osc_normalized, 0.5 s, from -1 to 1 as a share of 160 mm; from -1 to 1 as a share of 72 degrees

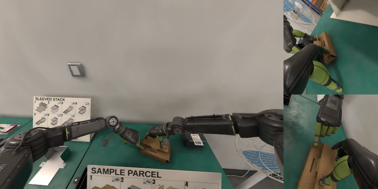R 476 -63 69, -3 5 -100, 54 84 3, 65, tips 15 -8 124, 15 101 125, 6 44 74, -10 41 66, -22 39 59. L 467 58 41, 15 -13 -98, 32 94 -8, 72, tips 15 12 123, 15 -108 123, 6 -43 74, -10 -40 66, -21 -39 60. Base. Camera 112 2 620, 86 2 -50, 2 -100 0

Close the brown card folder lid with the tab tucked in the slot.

[0.083, -0.080, -0.034, -0.063, 0.041, -0.280, -0.33, 0.005, 0.008, -0.001, 0.000, 0.000, 0.000, 0.000, 0.000, 0.000, 0.000, 0.000, 0.000, 0.000, 0.000, 0.000, 0.000, 0.000, 0.000, 0.000, 0.000, 0.000, -0.45, 0.000, 0.000, 0.000, 0.000, 0.000, 0.000, 0.000, 0.000, 0.000, 0.000, 0.000, 0.000, 0.000, 0.000, 0.000, 0.000, 0.000, 0.000]
